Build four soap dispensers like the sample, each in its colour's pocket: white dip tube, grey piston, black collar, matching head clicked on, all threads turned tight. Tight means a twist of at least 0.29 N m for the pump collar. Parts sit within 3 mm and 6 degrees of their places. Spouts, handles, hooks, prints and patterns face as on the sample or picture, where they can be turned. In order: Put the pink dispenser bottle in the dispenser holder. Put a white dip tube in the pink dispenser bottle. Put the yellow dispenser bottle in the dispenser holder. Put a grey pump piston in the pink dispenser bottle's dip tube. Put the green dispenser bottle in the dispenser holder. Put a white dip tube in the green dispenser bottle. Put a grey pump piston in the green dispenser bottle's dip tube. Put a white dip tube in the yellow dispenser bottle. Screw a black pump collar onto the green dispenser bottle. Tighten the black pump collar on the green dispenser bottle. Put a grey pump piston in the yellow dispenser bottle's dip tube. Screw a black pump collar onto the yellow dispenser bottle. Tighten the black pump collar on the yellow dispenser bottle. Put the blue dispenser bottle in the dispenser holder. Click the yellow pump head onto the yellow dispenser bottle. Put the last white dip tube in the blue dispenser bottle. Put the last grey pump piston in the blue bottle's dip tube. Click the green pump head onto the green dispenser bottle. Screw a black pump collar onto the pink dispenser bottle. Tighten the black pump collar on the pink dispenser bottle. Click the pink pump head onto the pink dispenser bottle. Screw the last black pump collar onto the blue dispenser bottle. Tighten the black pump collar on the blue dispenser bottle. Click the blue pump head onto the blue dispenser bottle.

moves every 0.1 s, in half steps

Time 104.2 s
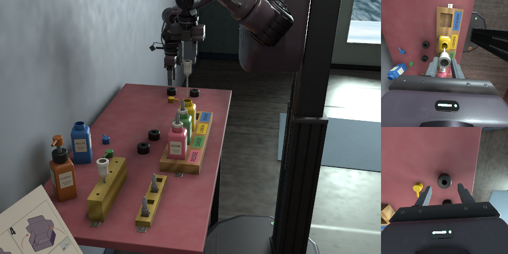C527 R479680711500600500516500599066e542573725 L497623608500600500599500484032e492530536

L502532499501500502500
L501554497e485524520
L501570497e482530524
L504576498e479536525
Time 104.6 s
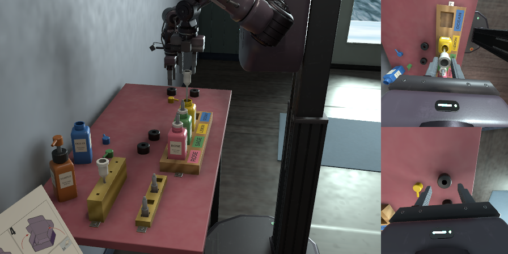C527 R479680711500600500516500599066e542573725 L497632608499600500599501484032e489535540

L504572498
L501554497
L501538497
L503530496
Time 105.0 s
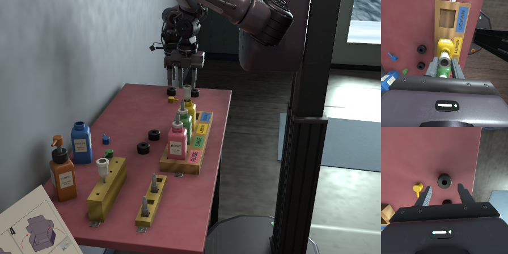C527 R479680711500600500516500599066e542573725 L497647608499600500599501484032e485542544

L504530498
L501530497
L501530497
L501528497
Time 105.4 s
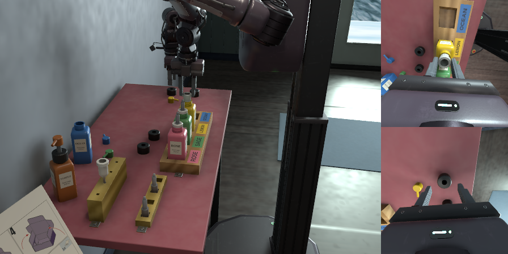C527 R479680711500600500516500599066e542573725 L497654608499600500599501484032e484546546

L501526497
L504516498
hold
hold
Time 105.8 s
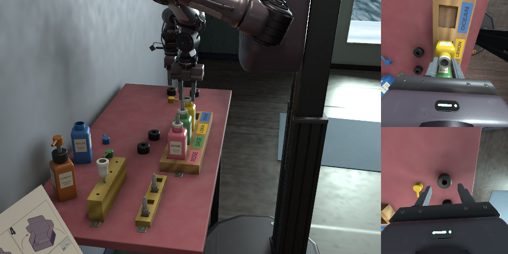C527 R479680711500600500516500599066e542573725 L497658608499600500599501484032e483548547

L501498497
hold
hold
hold
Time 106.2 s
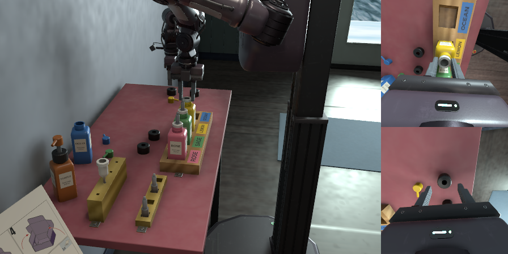C527 R479680711500600500516500599066e542573725 L496658608499600500599501484032e483548546

R502516499 L504498498500500500518
R502536499502498499500e480516494 Le499504503
R501544497 L502500499
R501542497
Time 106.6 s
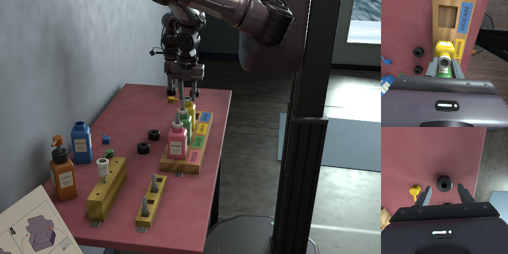C527 R479687711500600500515500599066e539575724 L497658608499600500599501484032e483549546

R501536497
R504530498
R504516498
hold
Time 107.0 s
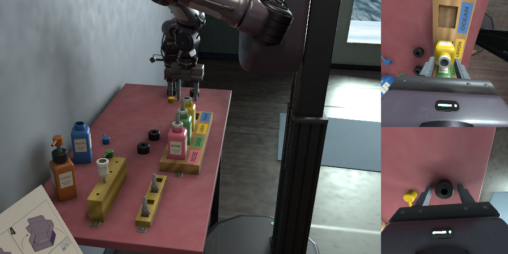C527 R479694711500600500515500599066e536577723 L497658608499600500599501484050e483549546

hold
R501496497501500502467
hold
hold
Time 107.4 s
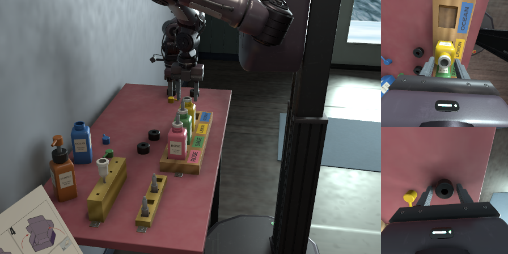C527 R479694711500600501515499599061e536577723 L497658608499600500599501484050e483549546

hold
R502498499
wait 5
R502498499
hold
hold
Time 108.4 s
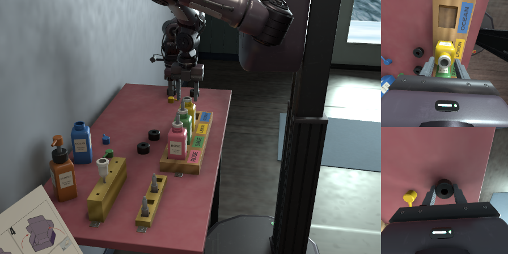C527 R479694711500600501515499599042e536577723 L497658608499600500599501484050e483549547

R502480499500498500500 L501480497
R503458492500494500500 L494464492
R504442467500482500500 L469460472
R506436438500466500500 L441466450e511472442
